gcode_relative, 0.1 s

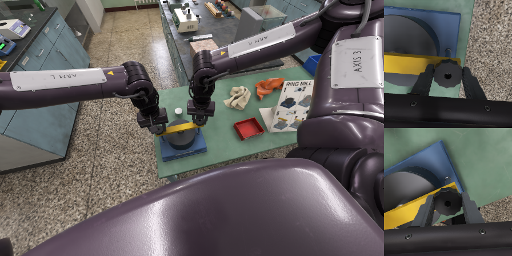R 429 -180 187, 0 0 -100, -45 -90 0, 42. L 450 15 186, 0 0 -100, 11 99 0, 45. Base. Head -20 59. Camera 121 -25 696, 48 -18 -86, -35 -94 0

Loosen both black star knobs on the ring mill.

T1 G91 G1 X0.0 Y0.0 Z0.0 A0.0 B0.0 C12.0 S32.6
T2 G91 G1 X0.0 Y0.0 Z0.0 A0.0 B0.2 C12.0 S35.2
